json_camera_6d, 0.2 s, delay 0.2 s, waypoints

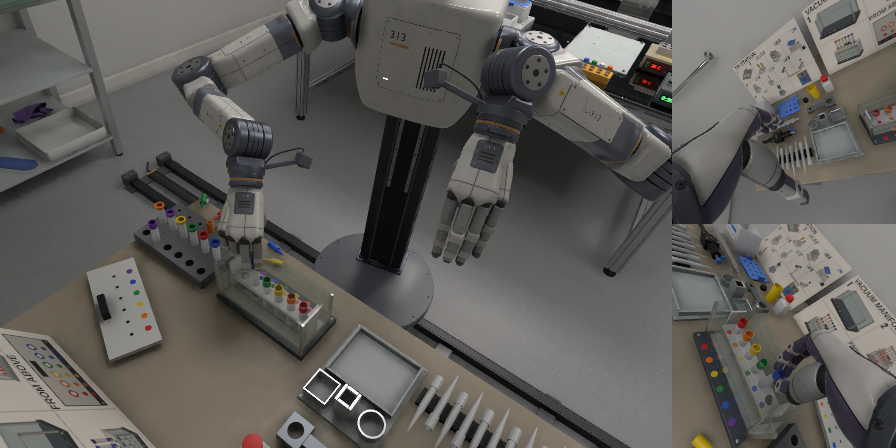R -154 67 858, -7 78 62, 3 62 -78, 7, tips 15 36 124, 24 59 125, 6 57 125, -10 42 56, -22 42 51. L 168 1 676, -9 70 71, 37 -63 68, 96, tips 15 12 123, 21 -106 124, 4 -106 125, -13 -107 122, -28 -104 102. Camera 1593, 9 -70 -71
{"right": {"position": [-0.154, 0.067, 0.858], "rotation": [0.997, 0.038, 0.072, 0.033, 0.622, -0.782], "gripper": 0.007, "thumb": [0.015, 0.036, 0.124], "index": [0.024, 0.059, 0.125], "middle": [0.006, 0.057, 0.125], "ring": [-0.010, 0.042, 0.056], "little": [-0.022, 0.042, 0.051]}, "left": {"position": [0.168, 0.001, 0.676], "rotation": [-0.924, -0.324, 0.203, 0.371, -0.634, 0.679], "gripper": 0.096, "thumb": [0.015, 0.012, 0.123], "index": [0.021, -0.106, 0.124], "middle": [0.004, -0.106, 0.125], "ring": [-0.013, -0.107, 0.122], "little": [-0.028, -0.104, 0.102]}}

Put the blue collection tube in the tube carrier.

{"right": {"position": [-0.155, 0.078, 0.869], "rotation": [0.996, 0.034, 0.082, 0.044, 0.611, -0.790], "gripper": 0.000, "thumb": [0.016, 0.048, 0.120], "index": [0.023, 0.052, 0.123], "middle": [0.006, 0.053, 0.123], "ring": [-0.010, 0.041, 0.057], "little": [-0.022, 0.042, 0.051]}, "left": {"position": [0.168, 0.000, 0.675], "rotation": [-0.924, -0.325, 0.203, 0.372, -0.633, 0.679], "gripper": 0.096, "thumb": [0.015, 0.012, 0.123], "index": [0.021, -0.106, 0.124], "middle": [0.004, -0.106, 0.125], "ring": [-0.013, -0.107, 0.122], "little": [-0.028, -0.104, 0.102]}}
